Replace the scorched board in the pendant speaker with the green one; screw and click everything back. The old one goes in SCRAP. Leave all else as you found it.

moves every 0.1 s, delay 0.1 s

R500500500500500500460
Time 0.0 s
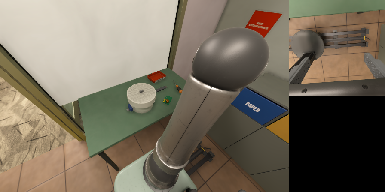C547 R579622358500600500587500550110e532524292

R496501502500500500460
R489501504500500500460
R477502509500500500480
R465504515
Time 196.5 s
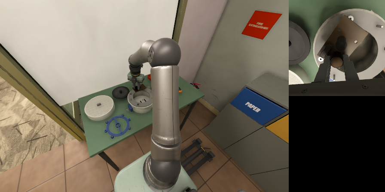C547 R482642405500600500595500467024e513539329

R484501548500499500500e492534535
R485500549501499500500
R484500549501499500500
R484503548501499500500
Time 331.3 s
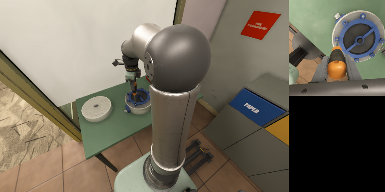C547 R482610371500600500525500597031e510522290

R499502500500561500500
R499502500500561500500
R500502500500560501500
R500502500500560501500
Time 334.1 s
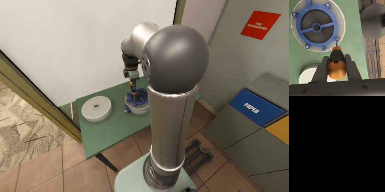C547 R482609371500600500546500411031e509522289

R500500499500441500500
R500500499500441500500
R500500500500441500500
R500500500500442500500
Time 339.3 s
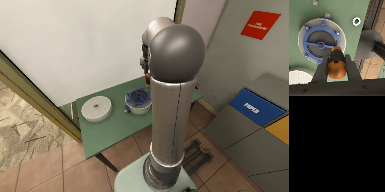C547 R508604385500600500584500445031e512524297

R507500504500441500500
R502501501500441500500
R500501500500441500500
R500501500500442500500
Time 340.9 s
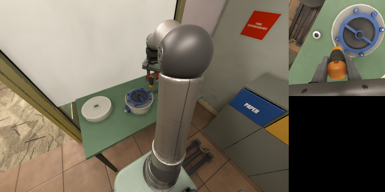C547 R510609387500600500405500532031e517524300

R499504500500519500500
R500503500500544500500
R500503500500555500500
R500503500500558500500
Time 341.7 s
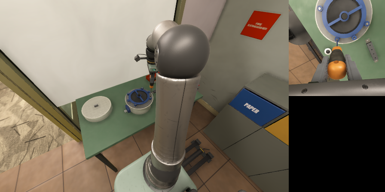C547 R510609387500600500510500599031e514525300

R499503500500559500500
R500503500500558500500
R500503500500558501500
R500503500500558501500
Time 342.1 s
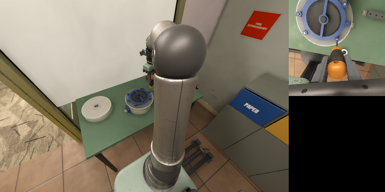C547 R510609386500600500583500556031e513524300

R499503501500558500500
R499503501500558500500
R500503501500558501500
R500503500500559501500
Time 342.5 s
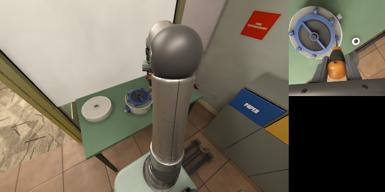C547 R510609387500600500599500485031e512525300

R500503500500559500500
R500503500500557500500
R500503501500558501500
R500502501500558500500
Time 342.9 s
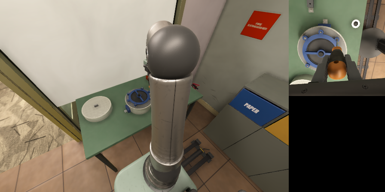C547 R510610387500600500542500409031e510525300

R500502500500558500500
R501503500500558500500
R501503500500557501500
R500502500500557500500
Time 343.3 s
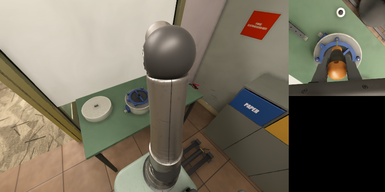C547 R510610387500600500469500405031e509525300

R499502500500558500500
R500503500500556500500
R500503500500537500500
R500502500500514500500
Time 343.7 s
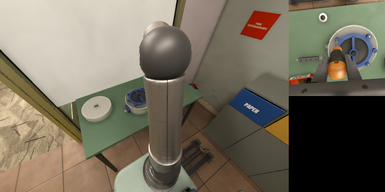C547 R510610387500600500408500460031e507525300

hold
hold
R500496500500475500500
R500491501500450500500
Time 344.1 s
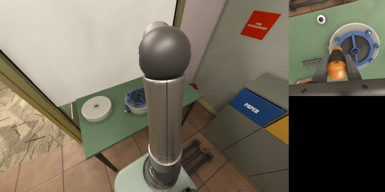C547 R510610387500600500409500458031e507525300

R500493501500442500500
R500500500500442500500
R499502500500442500500
R500502499500441500500
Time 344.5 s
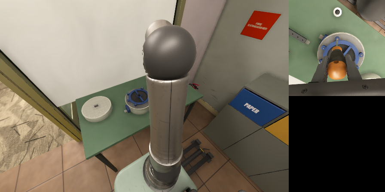C547 R510608387500600500474500403031e509525299

R500502500500441500500
R500501500500441500500
R499500500500441499500
R500500499500441499500
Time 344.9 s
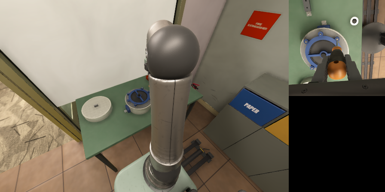C547 R510609387500600500560500420031e510525300

R500500500500441500500
R500500500500441500500
R500500500500441500500
R500500499500441500500
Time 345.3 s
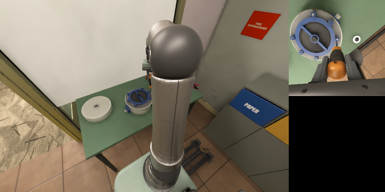C547 R510609387500600500600500508031e512524300

R500499500500441500500
R500499500500441499500
R500500500500441499500
R500500499500441500500
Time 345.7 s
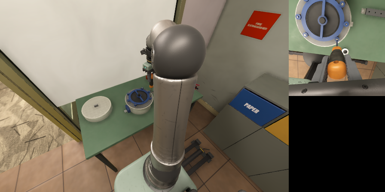C547 R510609386500600500556500583031e513524300

R501500500500441500500
R501500500500441500500
R500503500500441500500
R500506500500449500500
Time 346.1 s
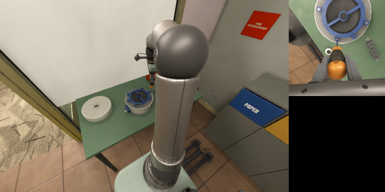C547 R510609386500600500470500596031e515524300

R500504500500491500500
R500502500500535500500
R499502500500556500500
R500502500500560500500
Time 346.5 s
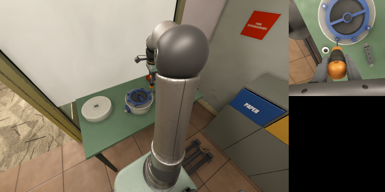C547 R510610386500600500498500600031e514524300

R500502500500560500500
R500502500500560500500
R500502500500560500500
R500502501500561500500
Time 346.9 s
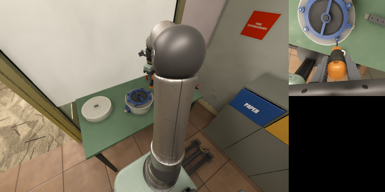C547 R510610386500600500576500565031e513524300

R500502501500561500500
R500502501500560500500
R500502500500560500500
R500502500500560500500
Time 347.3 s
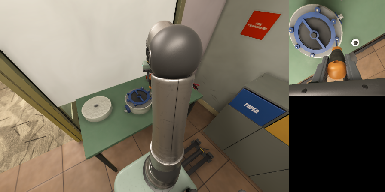C547 R510610387500600500600500492031e512525300

R500502500500561500500
R500502501500560500500
R500502501500560500500
R500502500500561500500
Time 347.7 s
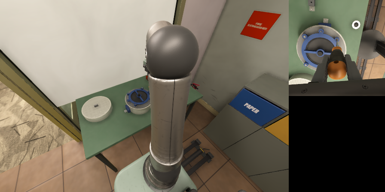C547 R510610387500600500556500417031e510525300

R501502500500561500500
R501502500500560501500
R500502500500560500500
R500502500500561500500
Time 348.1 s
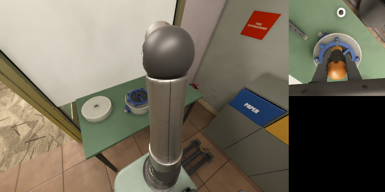C547 R510610387500600500470500405031e508525300

R500502500500561500500
R500502500500556500500
R500502500500535500500
R500502500500513500500
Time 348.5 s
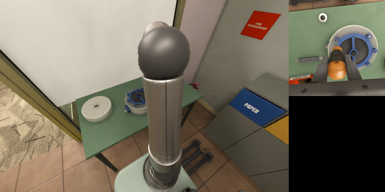C547 R510610387500600500410500457031e507525300

R500502500500504500500
hold
hold
R500496500500476500500
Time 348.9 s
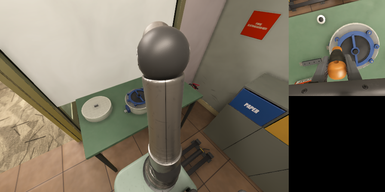C547 R510610387500600500408500462031e506525300

R500491501500451500500
R500493500500442500500
R499500500500441500500
R499502500500441500500
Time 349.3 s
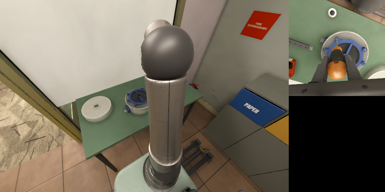C547 R510608387500600500454500411031e508525299

R500502500500441500500
R500502500500441500500
R500501500500441500500
R500500500500441500500
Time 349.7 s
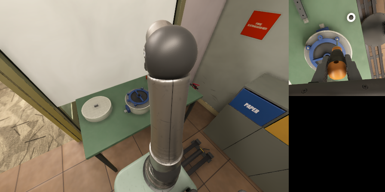C547 R510609387500600500541500409031e510525300

R500500499500441500500
R499500499500442499500
R500500500500442499500
R500500500500441500500
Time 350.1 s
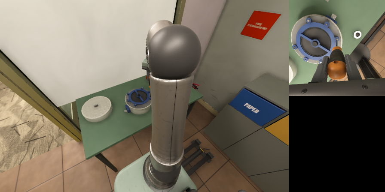C547 R510609387500600500599500485031e511525300

R500500500500441500500
R500500499500441500500
R500500500500441500500
R501499500500441500500
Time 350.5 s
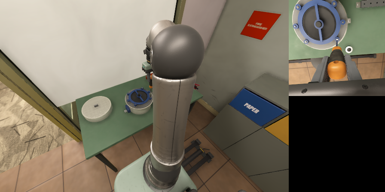C547 R510609386500600500580500559031e512524300

R501499500500441500500
R500500500500441500500
R500501500500441500500
R500503500500441500500
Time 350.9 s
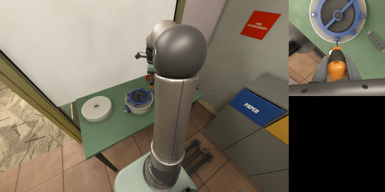C547 R510609386500600500493500600031e514525300

R500505500501449500500
R500504500501491500500
R500502500500535500500
R500502500500555500500
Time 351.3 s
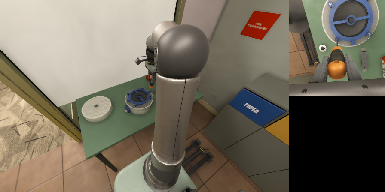C547 R510610386500600500466500594031e515524300

R500502500500560500500
R500502500500561500500
R500502501500561500500
R500502500500560500500
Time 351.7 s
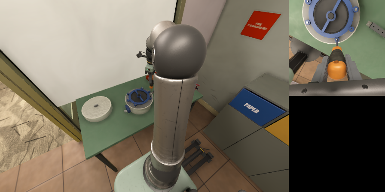C547 R510610386500600500560500580031e513525300

R500502500500560500500
R500502500500561500500
R500502501500561501500
R500502501500560501500
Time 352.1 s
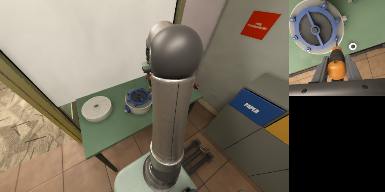C547 R510610387500600500600500503031e512525300

R499502501500560500500
R499502500500561500500
R500502500500561501500
R501502501500560501500
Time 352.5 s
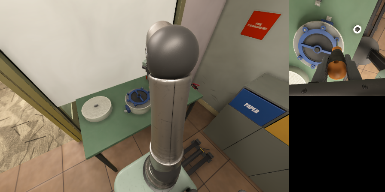C547 R510610387500600500572500431031e510525300

R500502501500560500500
R500502500500560500500
R500502500500560500500
R500502500500560500500
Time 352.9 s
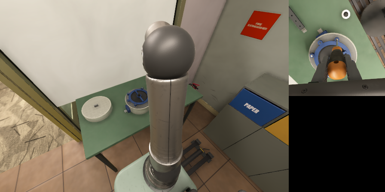C547 R510610387500600500492500400031e509525300

R500502500500561500500
R500502500500561500500
R500502500500556500500
R500502500500535500500
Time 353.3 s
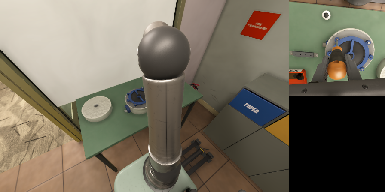C547 R510610387500600500417500444031e507525300

R500502500500514500500
hold
R500502500500501500500
R500501500500497500500
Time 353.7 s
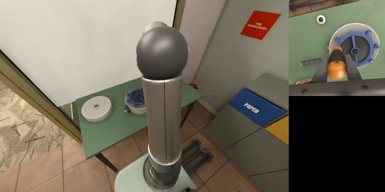C547 R510610387500600500408500462031e506525300

R500496500500476500500
R500491500500453500500
R500493500500443500500
R500499500500442500500
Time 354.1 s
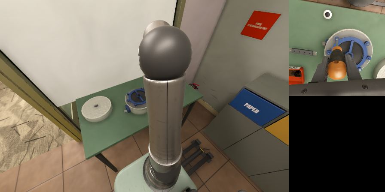C547 R510608387500600500435500424031e507525300

R499502501500442500500
R500502500500441500500
R500502500500441500500
R500502500500441500500
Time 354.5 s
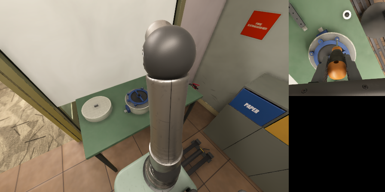C547 R510609387500600500530500405031e509525300

R500501500500441500500
R500500499500441500500
R500499499500441500500
R499500500500441500500
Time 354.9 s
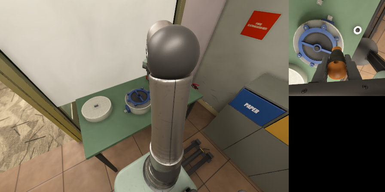C547 R510609386500600500589500454031e510525300

R499500500500441500500
R500500500500441499500
R501499500500441499500
R500500500500441500500
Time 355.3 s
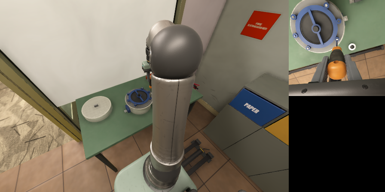C547 R510609387500600500591500540031e512525300

R500500499500442500500
R500500499500441500500
R500499500500441500500
R501500501500441500500
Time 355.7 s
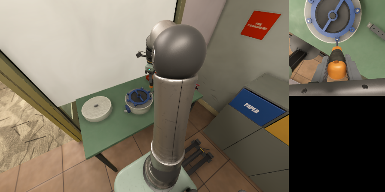C547 R510609386500600500526500597031e513524300

R501503500500441500500
R500506500500449500500
R500504500500491500500
R500502500500535500500
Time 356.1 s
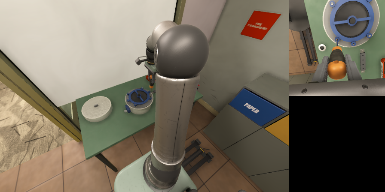C547 R510610387500600500458500591031e514525300

R500502500500555500500
R499502500500560500500
R499502500500561500500
R500502500500560500500
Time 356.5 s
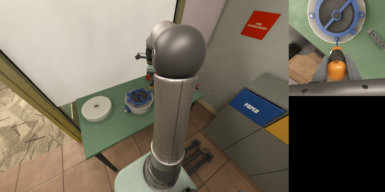C547 R510610386500600500541500591031e513525300

R500502500500560500500
R500502500500561500500
R500502501500561500500
R500502501500560501500
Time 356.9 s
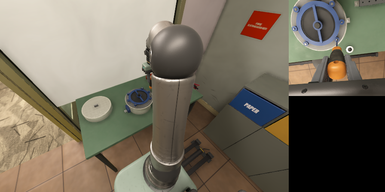C547 R510610387500600500597500525031e512525300

R500502501500560501500
R500502500500560500500
R500502500500561500500
R500502500500561500500
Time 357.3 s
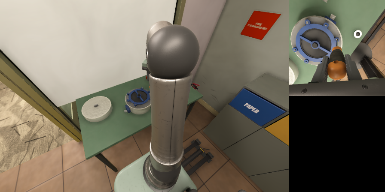C547 R510610387500600500586500449031e511525300

R500502500500560500500
R500502500500560500500
R500502500500560500500
R500502501500561500500
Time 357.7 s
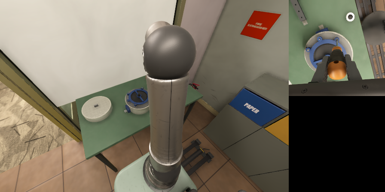C547 R510610387500600500503500400031e508525300

R500502500500561500500
R500502500500560500500
R500502500500560500500
R500502500500557500500
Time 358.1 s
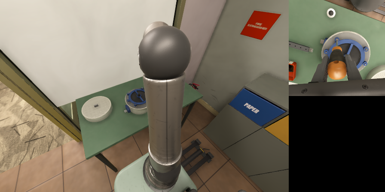C547 R510610387500600500424500435031e506525300

R500502500500536500500
R500502500500513500500
hold
hold
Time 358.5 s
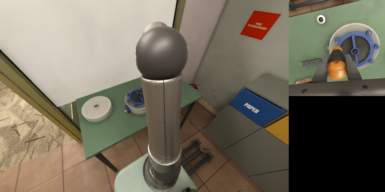C547 R510610387500600500408500462031e506525300

R500496500500476500500
R500491500500451500500
R500493500500442500500
R500499500500442500500
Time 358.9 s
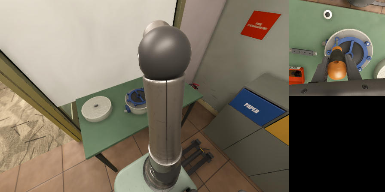C547 R510608387500600500444500417031e507525299

R500502500500441500500
R500502500500441500500
R499502500500441500500
R499502500500441500500
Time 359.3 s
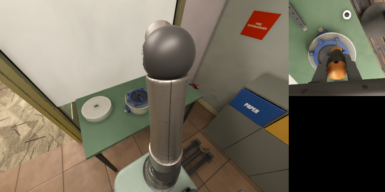C547 R510609387500600500530500405031e509525300

R500500500500441500500
R500500500500441500500
R500500500500441500500
R500500499500441500500
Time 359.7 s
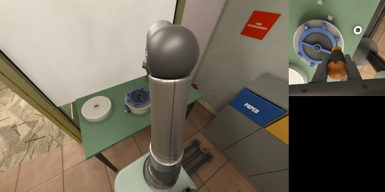C547 R510609387500600500593500464031e511525300

R500499500500442499500
R500500500500441499500
R500500500500441500500
R501500499500441500500
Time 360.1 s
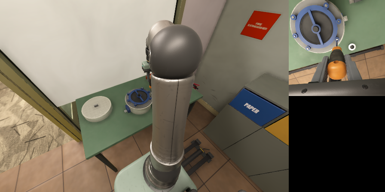C547 R510609387500600500587500550031e512525300

R500500499500441500500
R500500500500441500500
R500499501500441500500
R500500500500441500500
